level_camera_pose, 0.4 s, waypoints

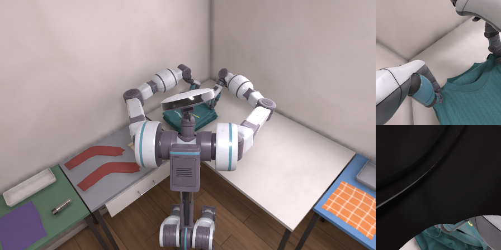R 121 1186 1526, -15 98 -15, -72 -21 -66, 0, tips 19 45 153, 28 63 155, 6 63 155. L -17 1188 1685, -16 98 -14, -72 -21 -66, 0, tips 19 -44 154, 25 -64 155, 7 -63 155. Base. Camera 1292, -3 66 75, 100 5 0
R530797631485598485428479434000t500500500i500500500m500500500 L496797671484598486428479434000t500500500i500500500m500500500 B500500500

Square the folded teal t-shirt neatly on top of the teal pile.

R531794631481596481428474435000t506527490i501481492m501492496 L496795672479596482429472435000t505470489i504520492m500510495
